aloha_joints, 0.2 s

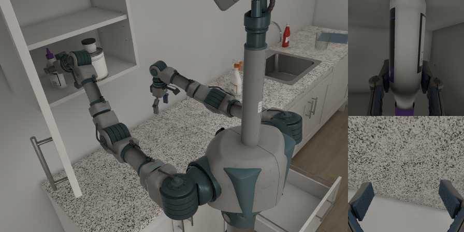R joints 81 1 -38 38 41 -107 -7, 670 -115 1043, 5 3 -100, -49 87 0, 96. L joints 88 4 -8 53 -11 -72 16, 791 305 1369, 90 30 -33, -32 95 -1, 40. Torso joints 560. Base. Camera -462 531 1842, 71 -45 -55, -58 -81 -9
[1.534, 0.078, -0.135, 0.927, -0.194, -1.263, 0.281, 0.42, 1.417, 0.022, -0.665, 0.663, 0.720, -1.870, -0.117, 1.00, 0.560, 0.000, 0.000, 0.000]

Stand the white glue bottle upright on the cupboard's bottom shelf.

[1.531, 0.079, -0.133, 0.923, -0.192, -1.264, 0.282, 0.37, 1.420, 0.019, -0.665, 0.653, 0.719, -1.867, -0.120, 1.00, 0.560, 0.000, 0.000, 0.000]
